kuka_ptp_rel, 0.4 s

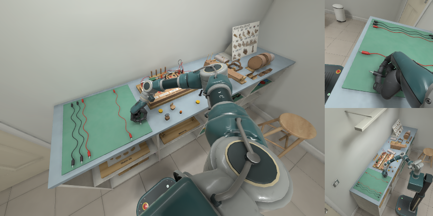R joints 79 51 -106 85 133 -54 -53, 477 -137 822, -39 13 -91, 32 95 0, 0, tips 18 35 106, 19 56 108, 7 44 63, -10 41 57, -21 41 52. Torso joints 682. Base. Head -36 52. Camera 115 -48 1397, 50 -36 -79, -58 -81 0

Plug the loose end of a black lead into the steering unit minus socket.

PTP_REL {A1 11.58, A2 6.84, A3 -1.57, A4 6.99, A5 -6.32, A6 -1.41, A7 5.89}
GRIP(0.0)
SET_thumb({thumb_x 0.0, thumb_y -1.0, thumb_z 0.0})
SET_index({index_x 0.0, index_y 1.0, index_z 1.0})
SET_middle({middle_x 0.0, middle_y -0.2, middle_z 1.1})
SET_ring({ring_x -0.3, ring_y 1.0, ring_z 1.4})
SET_little({little_x -0.5, little_y 1.3, little_z -0.2})
SET_torso({t1 -2.4})
